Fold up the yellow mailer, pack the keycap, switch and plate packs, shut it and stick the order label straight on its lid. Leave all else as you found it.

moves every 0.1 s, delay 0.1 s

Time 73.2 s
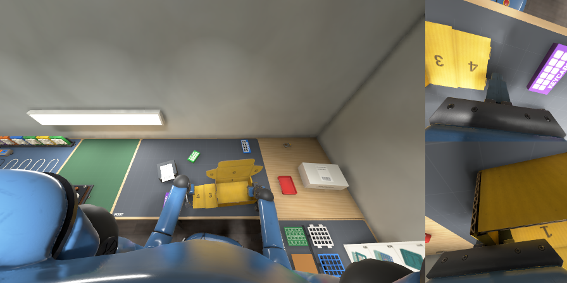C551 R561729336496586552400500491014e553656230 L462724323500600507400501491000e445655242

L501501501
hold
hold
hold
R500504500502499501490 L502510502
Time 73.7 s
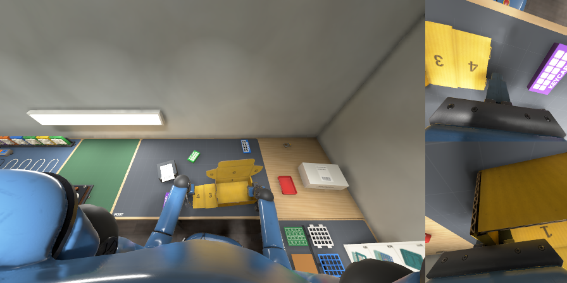C551 R561729336496586552400500491014e553656230 L462725323500600507400500491000e445655242

L503518502500501500500
L503517501
L504511501
L506506501
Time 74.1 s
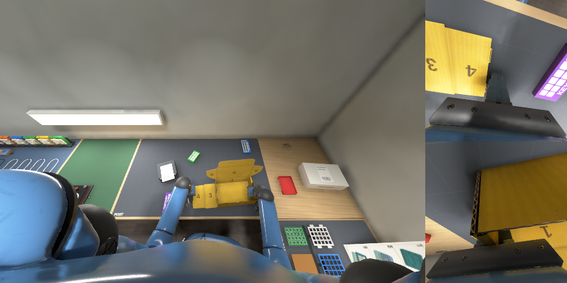C551 R561729336495585552400500491013e553656230 L463731324500600507400500492000e446655244

L508502501
L510501501
R500504500501500501500 L510501501500500499500
L507497501500500493500
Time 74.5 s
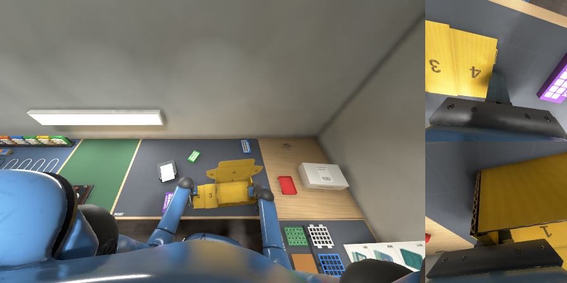C551 R561729336495585552400500491013e553656230 L466731324499600507400500492000e446655245

L506493501501500486500
R498504500 L505489501502500483500
L506487501502500481500
L508487501502500482500
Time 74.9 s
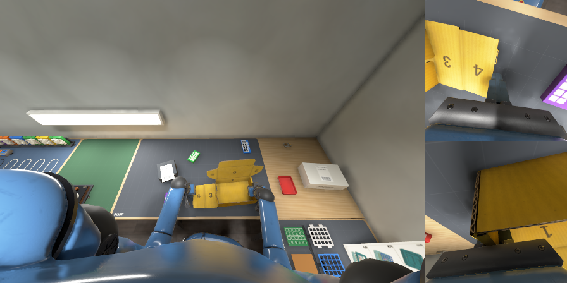C551 R561729336495585552400500491013e553656230 L467727324522597509403523492000e446655241

L511488501503500483500
L515490502502500486500
L519493502501500489515
L521496502501500491500
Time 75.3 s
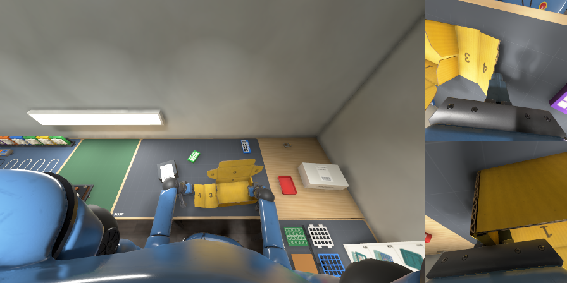C551 R561729336495585552400500491013e553656230 L472723325541590512410542493000e448655239

L518495501502500492535
L514489501504499489500
L511483501505497486540
L510485501505497487540
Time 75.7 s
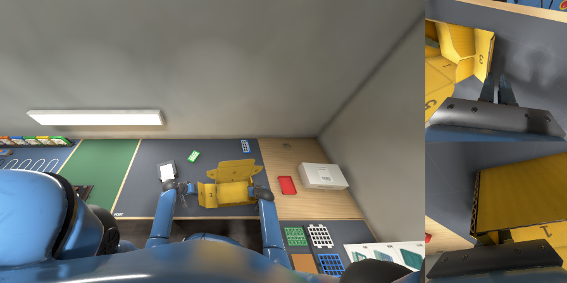C551 R561729336495585552400500490013e553656230 L478718325555582517418557493029e448654236

L510490502505498490500
L509493502504498491500
L510494502504497490500
L515495501504497488500
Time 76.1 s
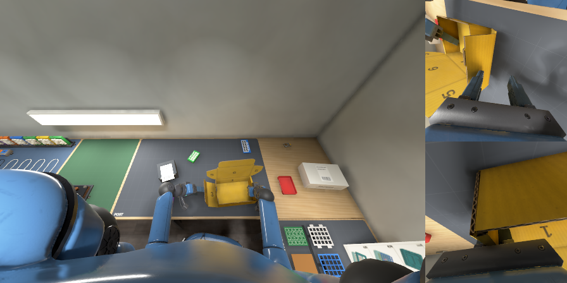C551 R561729336495585552400500490013e553656230 L482714325566571524428569494054e449654233

L519496502505496487500
L523496502504496489500
L525495503503497492500
L526498504502497495500
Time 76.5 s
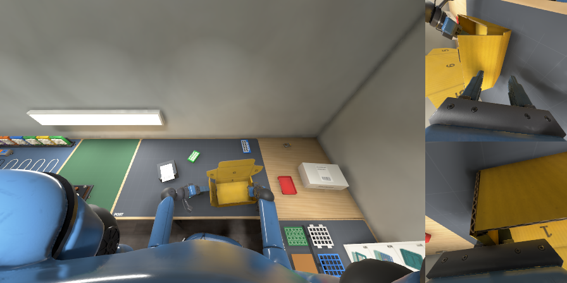C551 R561729336495585552400500490013e553656230 L491712326575557532441581495054e447653231

L525500505502497498500
L523501504503497499500
L522503504503496501500
L519504503502496507500
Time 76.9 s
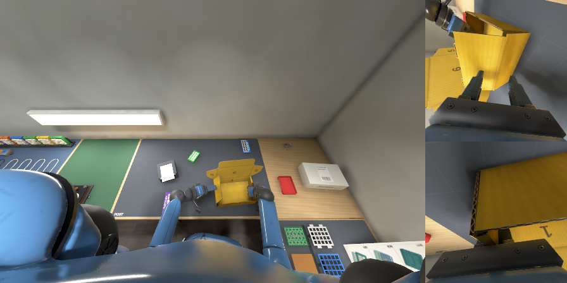C551 R561729336495585552400500490013e553656230 L502712328574554539443582495054e443653231

L516503503501497512500
L512502503501499515500
L508503503500499517500
L505504503501498518500
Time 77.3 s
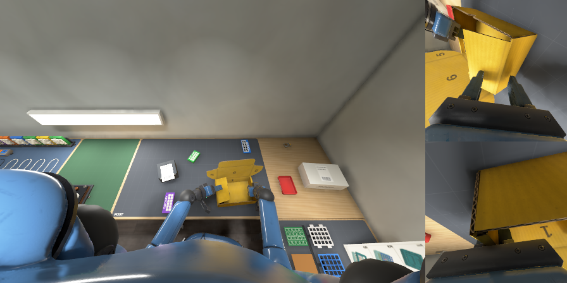C551 R561729336495585552400500490013e553656230 L507713328560568542427568494054e439653234

L504505504502498519500
L503506504502497519500
L502507504502497519497
L501509503502498519500
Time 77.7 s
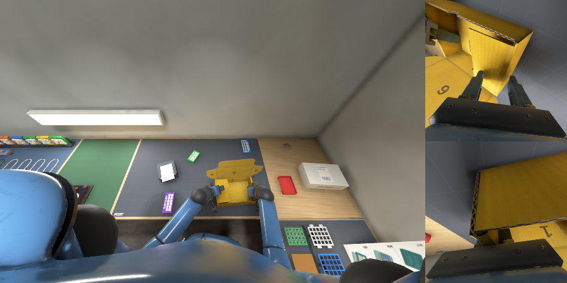C551 R561729336495585552400500490013e553656230 L509715329537580547411545494054e438654241

L500511503502498519500
L500512503502498519497
L500512502502499518500
L500510501501500515500
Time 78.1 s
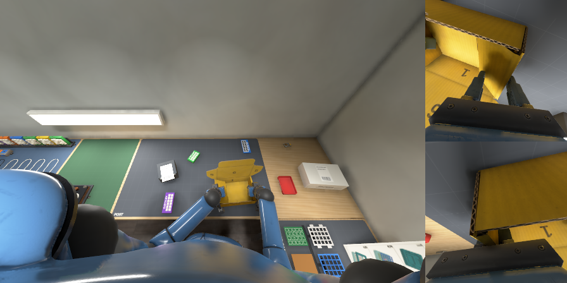C551 R561729336495585552400500490013e553656230 L509720330513585551402519493048e443655249

L500509501500500512500
L499509501500500510500
L497510501501500510500
L496511502502500510500
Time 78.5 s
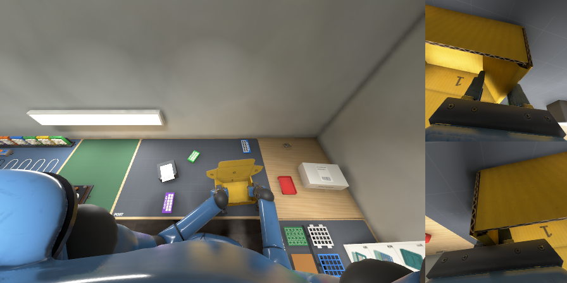C551 R561729336495585552400500491013e553656230 L508724330498585552400502493048e447656253

L496510502502500509483
L492507501501500508500
L490503500500500506461
L490501500
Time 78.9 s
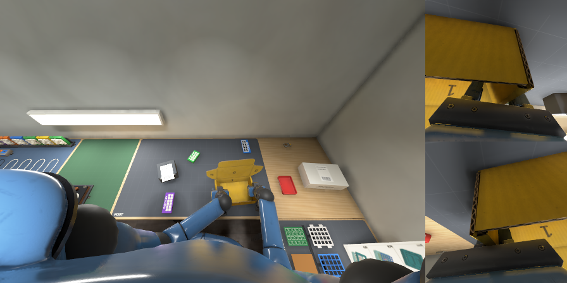C551 R561729336495585552400500490013e553656230 L505727331488583554401491493049e450656255

L491501500500499502500
L490502499500499502500
hold
hold
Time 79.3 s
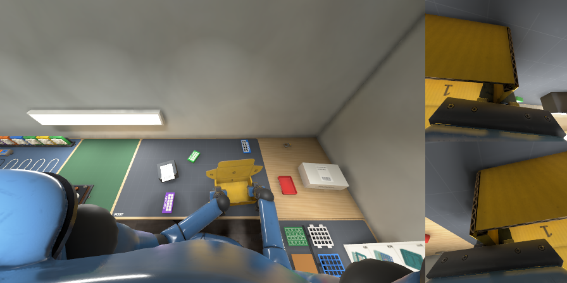C551 R561729336495585552400500490013e553656230 L504727331489583554401492492015e449656254

hold
R501504500501500500509 L499507500500500500497
L500512500500500497496
L499516500500500496509
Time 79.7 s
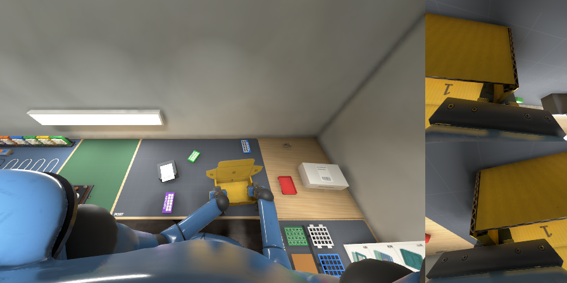C551 R561729337495585552400500491013e554656231 L505727331493583555400497492014e448656253

L499519499500500497500
L498519500
R500504500 L498520500501501499500
hold
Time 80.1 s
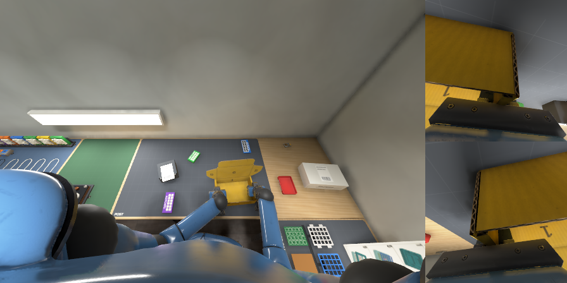C551 R561729337495585552400500491014e554656231 L505729331496586552400501492015e448656254

R500503500 L497516502
R500500501 L497505502
R500497501501499501518 L497494502505501501517
R500496501 L497492503
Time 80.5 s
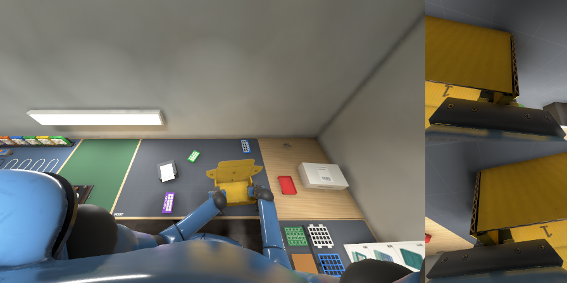C551 R560728336495586551400500491014e553655229 L504728330496586552400500492029e446656251

L499495502
L500498500502500500500
L500499499
hold
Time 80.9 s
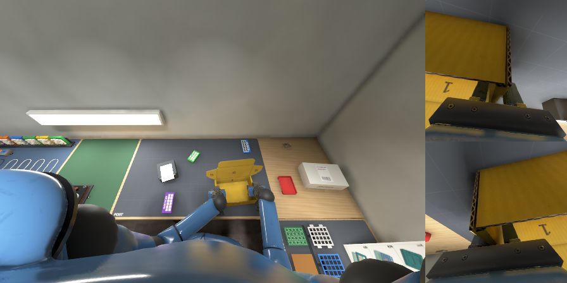C551 R561727336495585552400500490032e553656229 L504727331496584554400500492032e446656252

hold
hold
hold
hold
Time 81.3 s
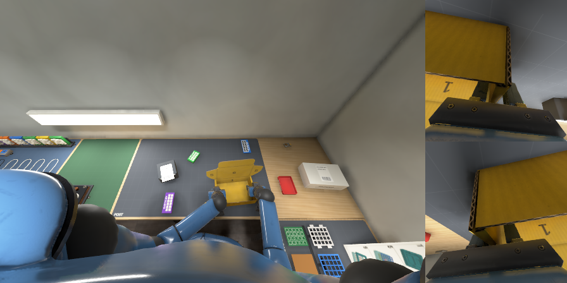C551 R560728336494585552400499490032e553655229 L504727330496584554400500492032e446656251

R499499498 L499500499
hold
hold
hold
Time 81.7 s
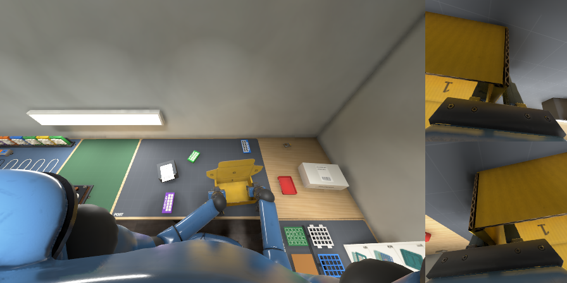C551 R560727335494585552400499490032e553655229 L504727330496584554400500492032e446656251

R500482501 L500477500
R501465501 L499454499
R501459499 L496447498497500500500
R502460498 L492447498494501500500
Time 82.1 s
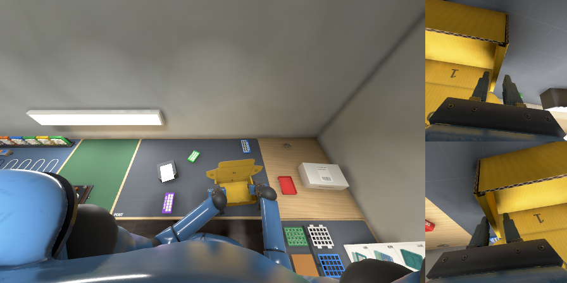C551 R561715335494585552400500490032e552655226 L503711330496585553400500492032e443655249

R506462497 L489448498493501500500
R512465496 L488449498493501500540
R522477491 L486449498493501500500
R528490486 L481451497493501501500
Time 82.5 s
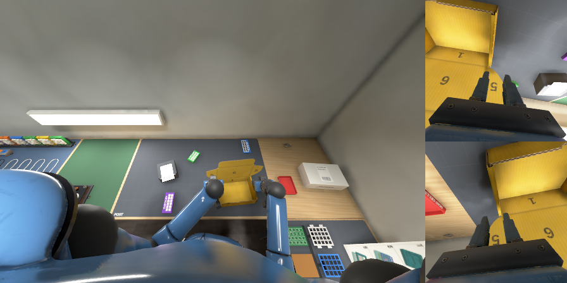C551 R566700333494585552400499490032e551655224 L497688329498590543400500494032e444655249

R520497490 L472458494493501501500
L463467491493500500500
L454482489493500500500
R499500500 L449495489493501501500
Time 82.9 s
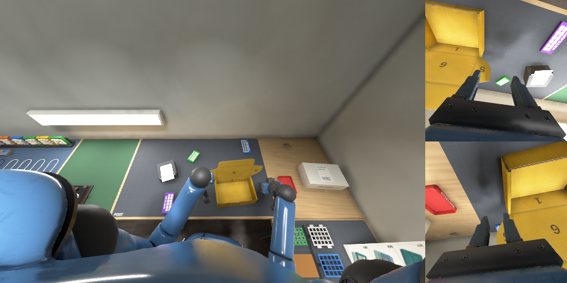C551 R571700330494585552401499490032e550655224 L482674325498594534400500496072e443655246

L448502489494501501500
L448505488494501500500
L448506488493501500500
L449508488493501501500
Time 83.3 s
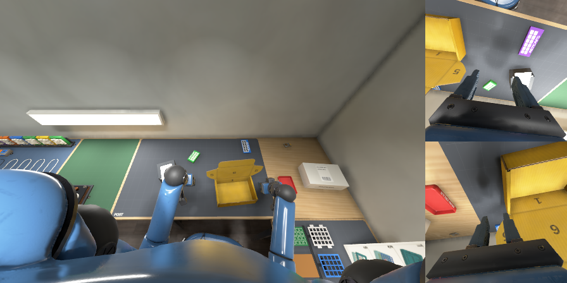C551 R571700330494585552401499490032e550655224 L459676320499597524400500498072e444654236

L452516489493501501500
L456526490493501500500
L464536492493500500500
L473544494493500501500
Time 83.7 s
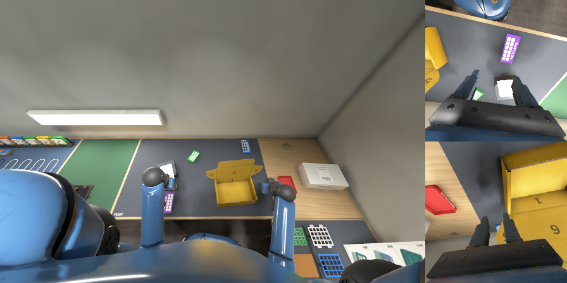C551 R571700330494585552400499490032e550655224 L440686316500599514400500499072e450653233

L480549496493501501500
L484551496493501500500
L485551496494501500500
L487546497494501500500
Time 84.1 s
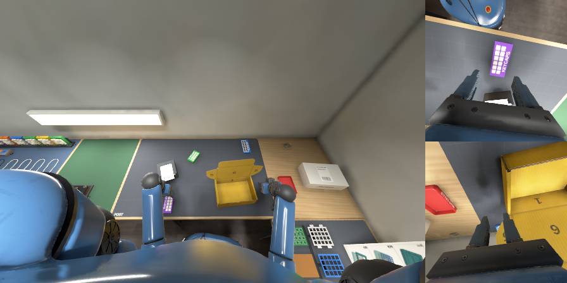C551 R571700330494585552400499490032e550655224 L432709314500600503400500501072e452654235

L492528498
hold
hold
hold
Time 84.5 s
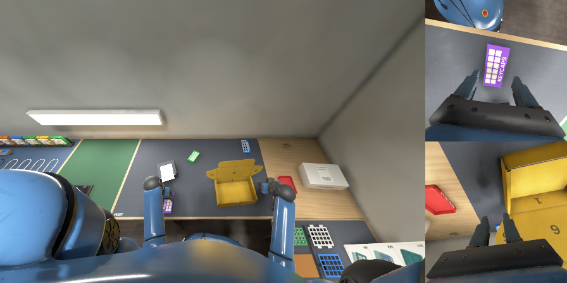C551 R571700330494585552400499490032e550655223 L430716314500600500400500501072e452654237

hold
hold
L501512500
L502523500
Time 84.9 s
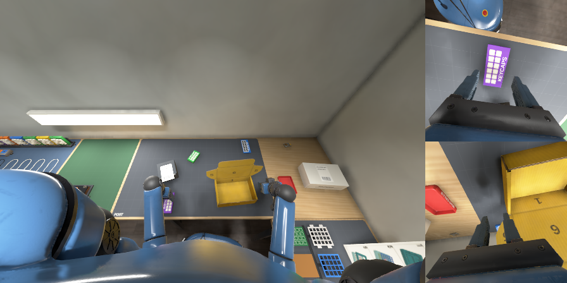C551 R571700330494585552400499490032e550655224 L431718314500600500400500501072e452654237

L501527500
L501525500
L501520500
L500514500
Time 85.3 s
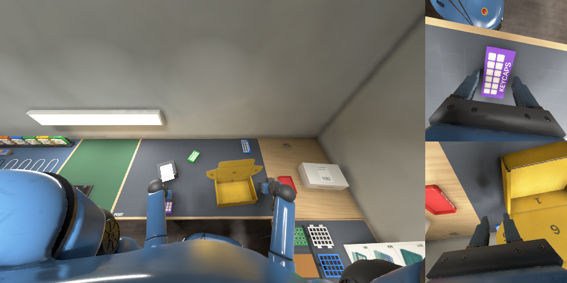C551 R571700330494585552400499490032e550655224 L431729314500600500400500501072e451654238

L500507500
hold
hold
L500500500500500500497
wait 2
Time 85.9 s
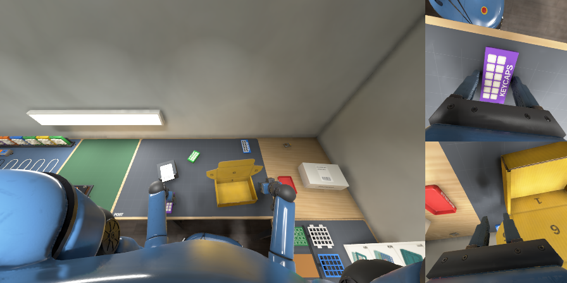C551 R571700330494585552400499490032e550655224 L431731314500600500400500501071e451654238

hold
L500499499500500500497
hold
L500500500500500500497
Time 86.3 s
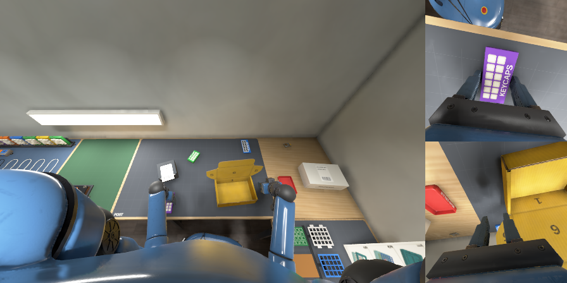C551 R571700330494585552400499490032e550655224 L431731314500600500400500501066e451654238

hold
L500500500500500500497
hold
L500500500500500500497
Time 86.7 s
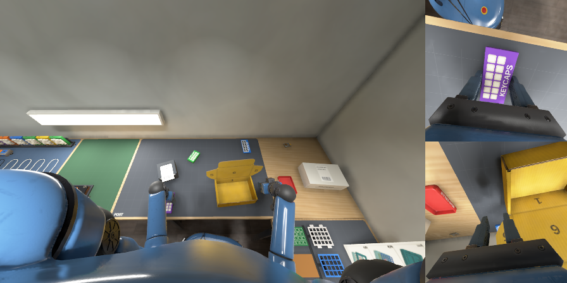C551 R571700330494585552400499490032e550655224 L431731314500600500400500501060e451654238

hold
L500500500500500500497
hold
hold
L500499500500500500497
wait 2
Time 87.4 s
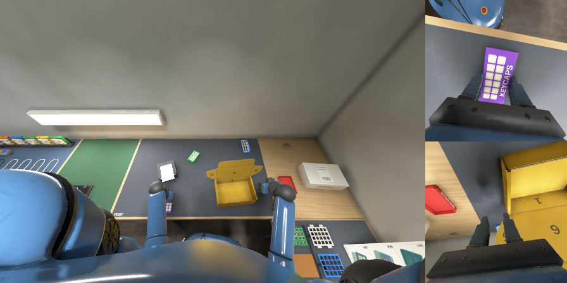C551 R571700330494585552400499490032e550655224 L431731314500600500400500501055e451654238

hold
L508482499500504500500
L518465498500508500500
L529468496500513500500
L538477495500517500500
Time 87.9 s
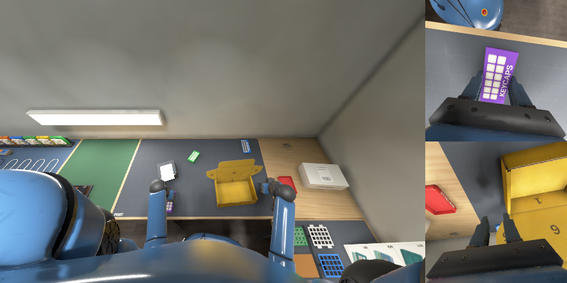C551 R571700330494585552400499490032e550655223 L437722313500600500400500510055e450654234

L542483494500518500500
L544487494500518500500
L545488495500518499500
L544489495499518499500
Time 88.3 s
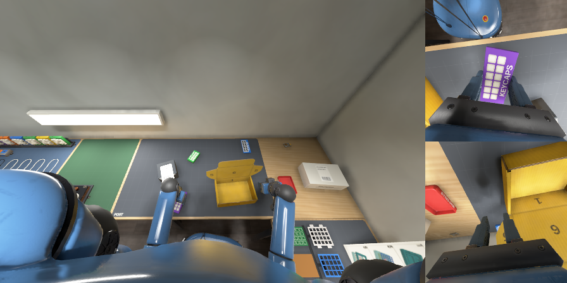C551 R571700330494585552400499490032e550655224 L455714311499600501407499537055e443653232

L544489495499518499500
L545489496500518499500
L546490499500518499500
L546492501500518500500
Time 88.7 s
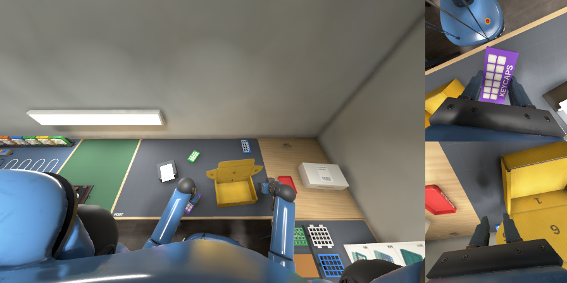C551 R571700330494585552400499490032e550655224 L475710309500600500421500561055e440654238

L546494506500518500500
L546496509499518499500
L545498513499518499500
L544499515500518499500
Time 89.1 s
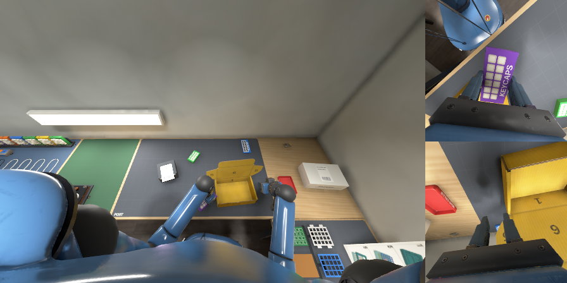C551 R571700330494585552400500490032e550655224 L495707311500600500440500580055e447656251

L544500516500518499500
L544500516500518500500
L543500516500518500500
L543500516500518499500
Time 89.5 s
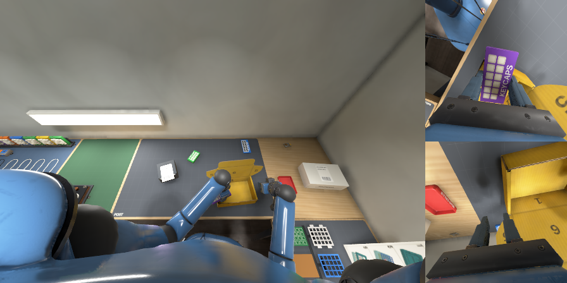C551 R571700330494585552400500490032e550655224 L515708319499600500465500594055e460654264

L543500516500518499500
L540500514500517500500
L524499508501510500500
L507499502
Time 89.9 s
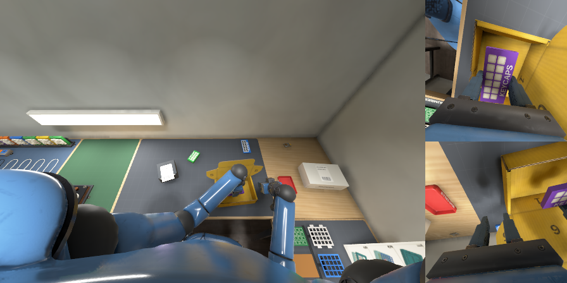C551 R571700330494585552400499490032e550655223 L533708325499600500490500600055e472650273

L499500500500500499500
hold
L499501500
L500512500
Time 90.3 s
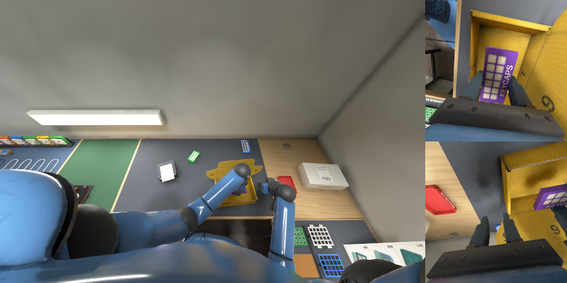C551 R571700330494585552400499490032e550655224 L533708325500600500491500600055e472650274

L500524500
L500528500
L500528500
L500528500
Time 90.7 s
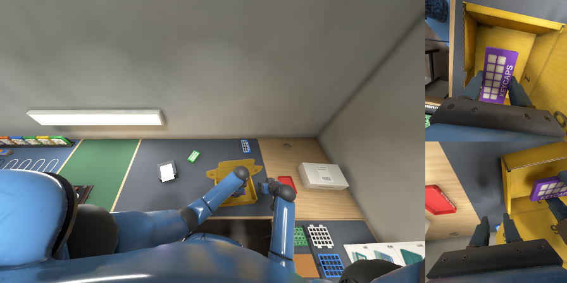C551 R571700330494585552400499490032e550655224 L533718325500600500491500600055e473649274

L500527500
L500521500
L499514500500500500514
L500507500
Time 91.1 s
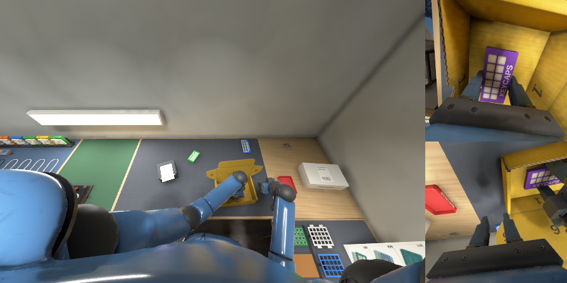C551 R571700330494585552400499490032e550655224 L533729325500600500491500600055e475648276

hold
hold
hold
hold
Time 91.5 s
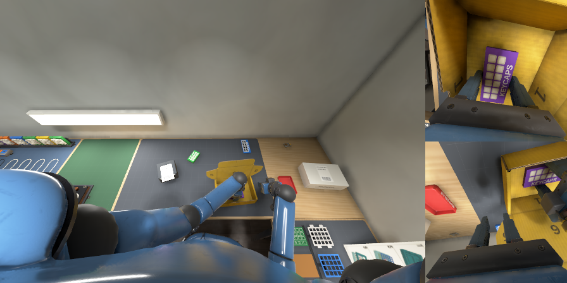C551 R571700330494585552400499490032e550655224 L533730325500600500491500600069e475648276

hold
hold
L498479499
L495458499501499500500
L487454497502496499500
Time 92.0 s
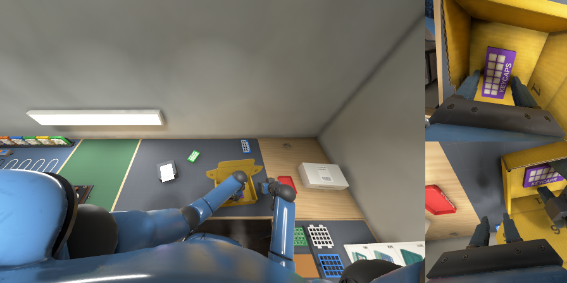C551 R571700330494585552400499490032e550655223 L532721325500600501491499600069e472650273

L477459494503492498500
L465469492504490497500
L457478490505489497500
L453484491505489497500
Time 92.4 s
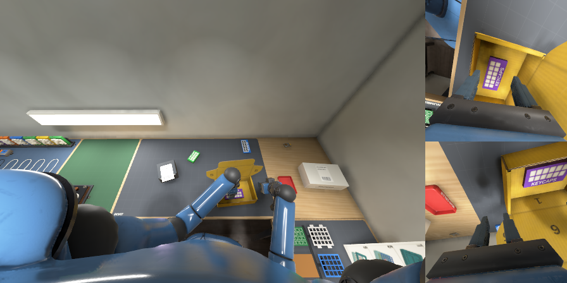C551 R571700330494585552401499490032e550655224 L518707322504600507477494597069e458654263

L452485494504489497500
L453485499504490496500
L454485504504490496500
L455488513504489497500
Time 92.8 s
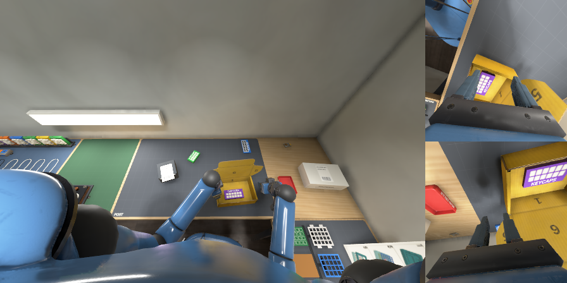C551 R571700330494585552401499490032e550655224 L497700321509599514461490592069e445656250

L457492522504489497500
L459496528504490496500
L462500533504490495500
L466504536504489496500
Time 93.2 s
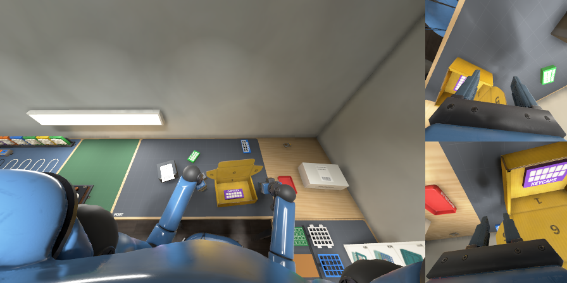C551 R571700330494585552400499490032e550655224 L479698333513597521446489584069e445655246

L470507539504489496500
L477511542504490495500
L482515545504490495500
L486516546504490495500
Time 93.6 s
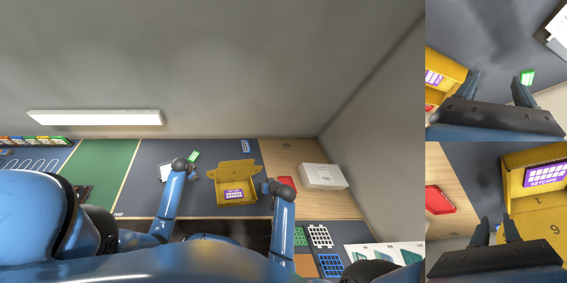C551 R571700330494585552400499490032e550655224 L469703351517594529433489574069e448656256

L488514547504490494500
L489510548503490494500
L490508548503490494500
L493510548504490493500
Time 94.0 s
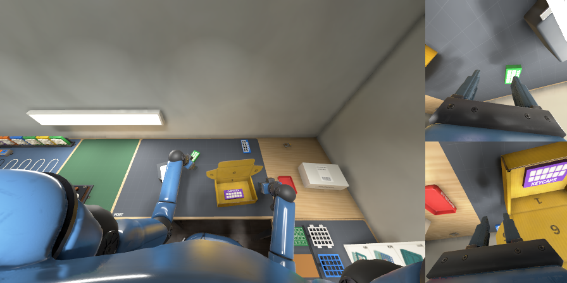C551 R571700330494585552400499490032e550655224 L464708372520591536422493562069e448654271

L496513548503490493500
L499515548503490494500
L500515544503491494500
L500509526502494496500
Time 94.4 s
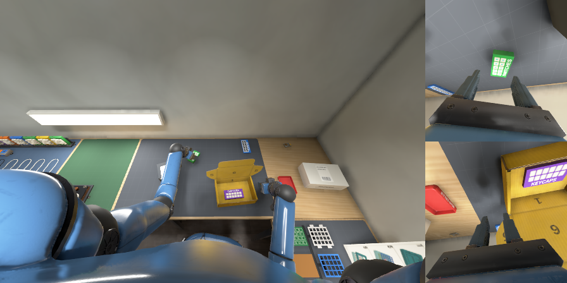C551 R571700330494585552400499490032e550655224 L463714393524587543413499550069e448648289

L500502508
L501500500
hold
L501501501
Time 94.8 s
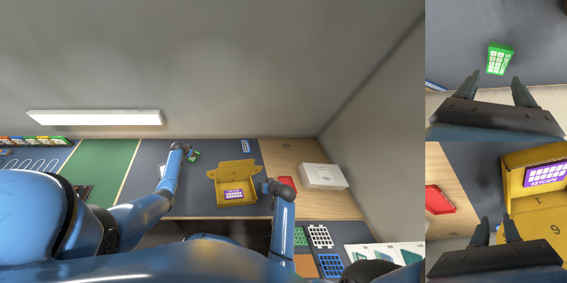C551 R571700330494585552400499490032e550655224 L463715395524587544412500548069e448647291

R500500500 L503510506
L506520510
L506526508
L503525505
